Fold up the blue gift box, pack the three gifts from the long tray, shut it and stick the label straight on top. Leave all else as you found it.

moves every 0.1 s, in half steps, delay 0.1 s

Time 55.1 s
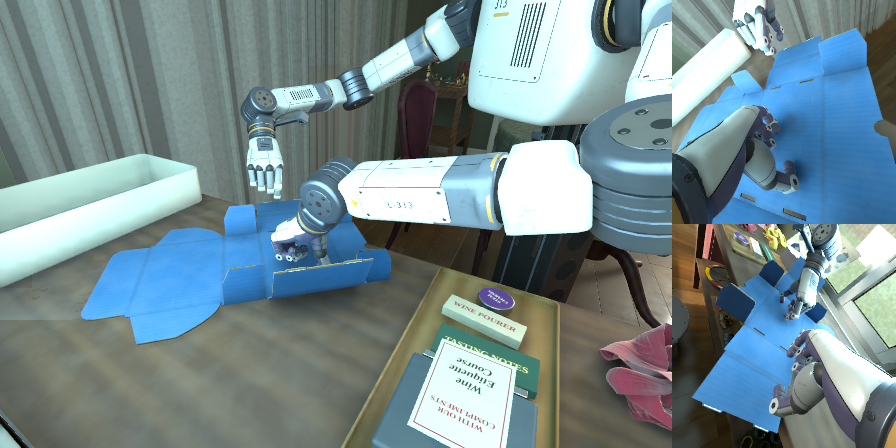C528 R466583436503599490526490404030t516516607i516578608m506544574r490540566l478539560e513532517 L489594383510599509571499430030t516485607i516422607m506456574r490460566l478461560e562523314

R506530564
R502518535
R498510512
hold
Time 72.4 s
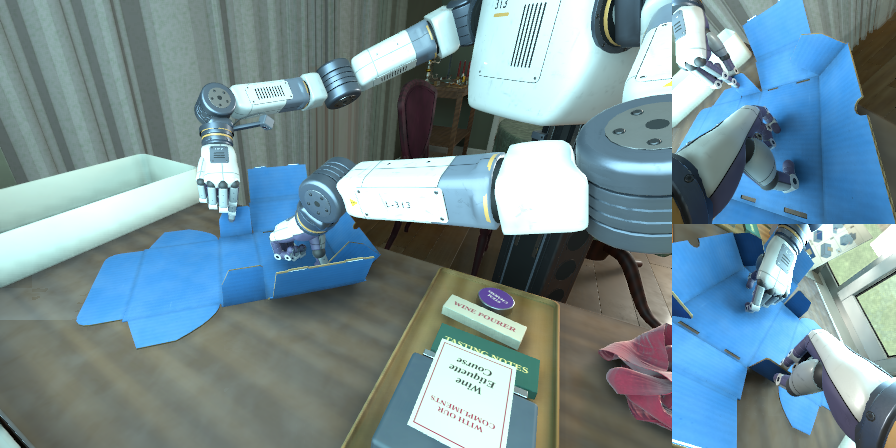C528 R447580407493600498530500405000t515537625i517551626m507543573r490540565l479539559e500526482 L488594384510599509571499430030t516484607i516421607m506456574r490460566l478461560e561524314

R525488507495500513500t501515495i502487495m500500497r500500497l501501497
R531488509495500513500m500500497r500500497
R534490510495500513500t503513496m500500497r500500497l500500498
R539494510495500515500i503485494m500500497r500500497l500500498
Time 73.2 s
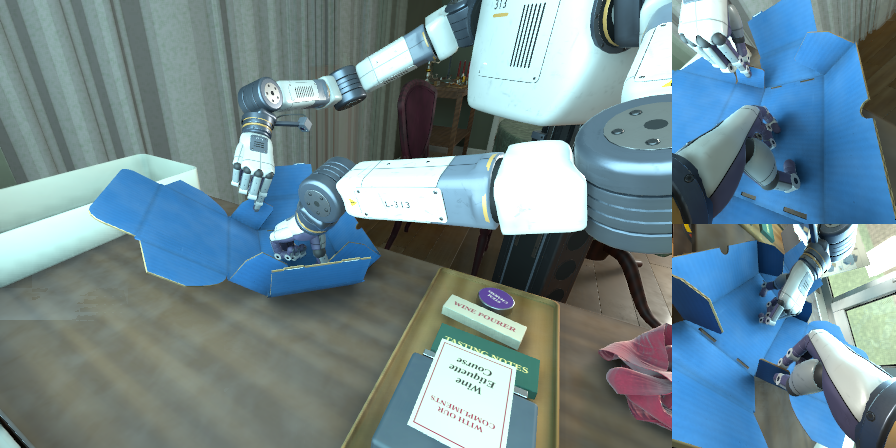C528 R460576411471595491530501405000t515537625i521550626m507543566r490540558l479540553e507530505 L488594384510599509571499430030t517484607i516421607m506456574r490460566l478461560e561524314

R537526509495498513500i500487495m500501498r500501499l500501499
R533530508496498511500
R528534506497500509500t505514495r499501499l500501499
R519536505
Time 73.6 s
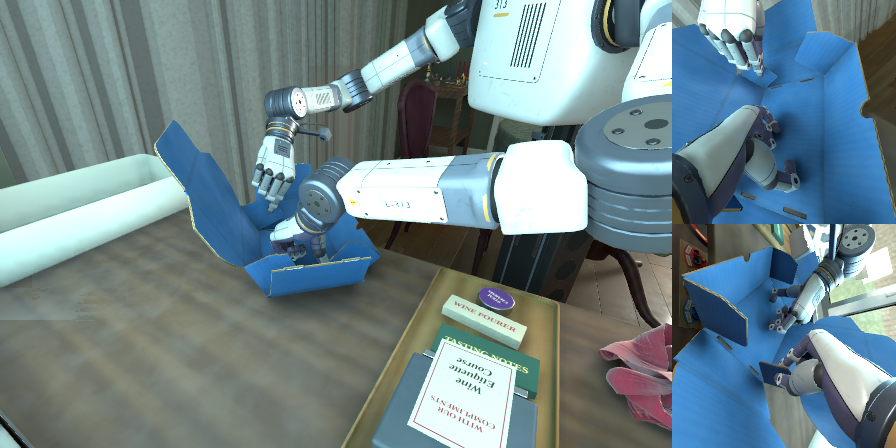C528 R468579413460591487531500405000t514538624i518551626m507544563r490541557l478541551e513534515 L488594384510599509571499430030t517484607i516421607m506456574r490460566l478461560e561524314

R513534505 Li500501501
R506528502m500501500r500502499
hold
hold
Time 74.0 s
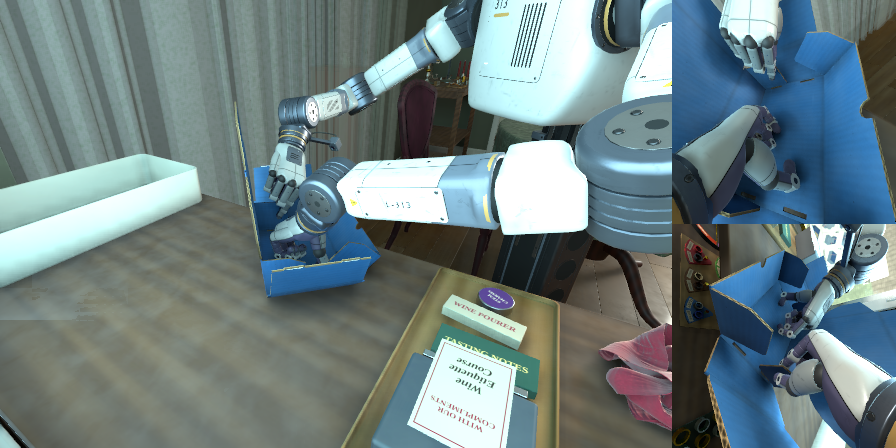C528 R471582414458590486530499405000t515538624i518551625m507544563r490542556l478542551e515535516 L488594384510599509571499430030t517484607i516422608m506456574r490460566l478461560e561524314

hold
L508522495t496504505i499499502e508502496
L508502495t496506506i499498503e508492490
L506476496502502501500t496507506i499498504
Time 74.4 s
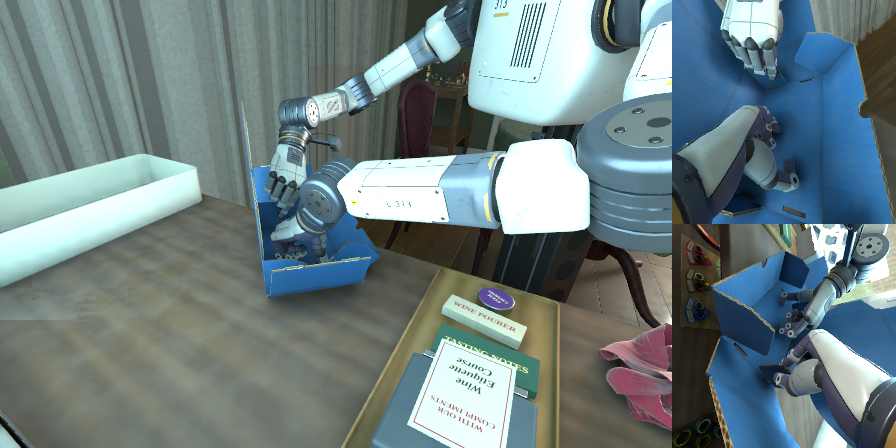C528 R471582414458590486530499405000t516538624i518551625m507545563r490543556l478542551e515535516 L488593384510599509571499430028t516482608i516421609m506456574r490460566l478461560e561523314

L505452493499502504500i499499502
L510424491490506511500t499503500i500500499
L517412487481508517500t501498497
L528416481476510519500t502497496i500500499
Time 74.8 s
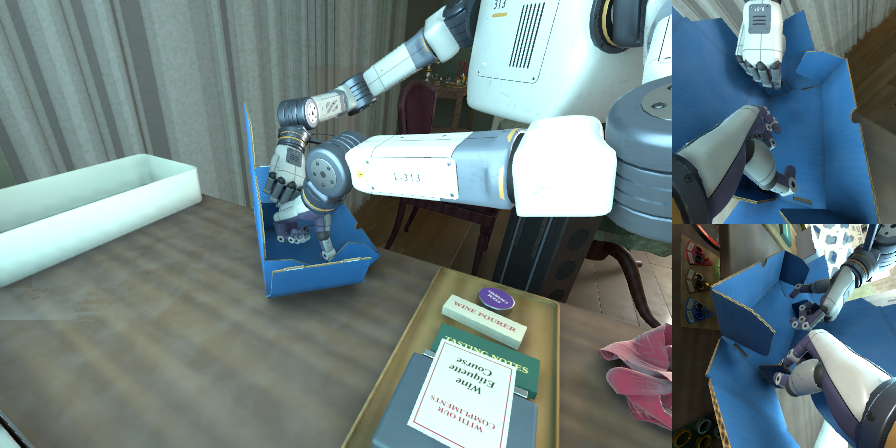C528 R471582414459590486530499405000t516538624i518551625m507545563r490543556l478542551e515535516 L490582382506600504569499428036t513489613i515420611m506456574r490460566l478461560e563518310

L538432471474510518500
L551456459474510518500
L558480453474510518500
L549506458479510516500e549486471
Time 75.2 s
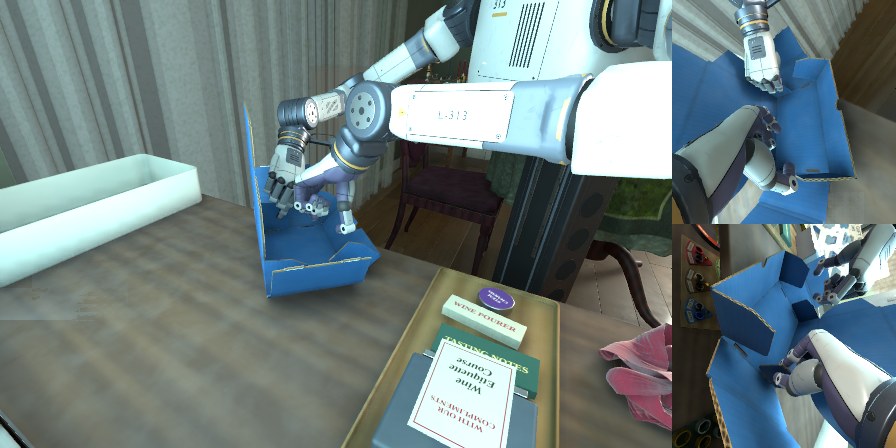C528 R471582414459590486531499405000t516538624i518551625m507545563r490543556l478542551e515535516 L499570375491599486565495424033t515486609i515420610m506456574r490460566l478461560e569510303

L534524472485508512500e531496484
L516522487492504505500
L504512495
hold
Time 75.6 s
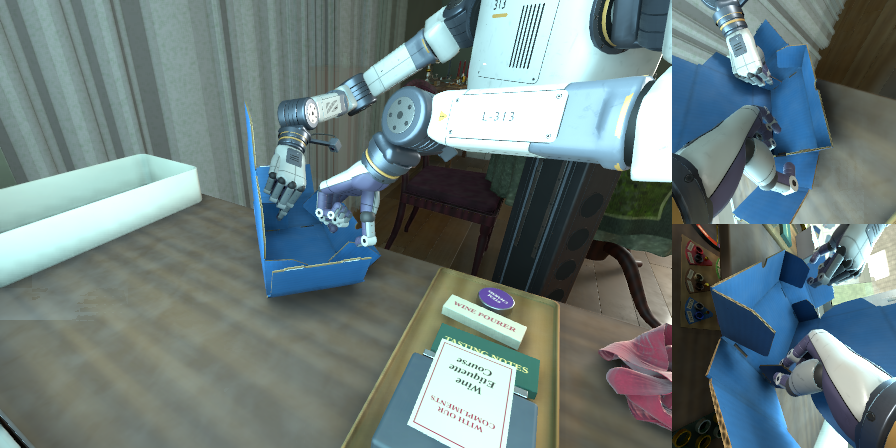C528 R471582414459590486530499405000t516538624i518551625m507545563r490543556l478542551e515535516 L505572370484596477562492422033t515486609i515420610m506456574r490460566l478461560e577508299

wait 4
L500502500
hold
hold
Rt504515495i501488495
hold
hold
hold
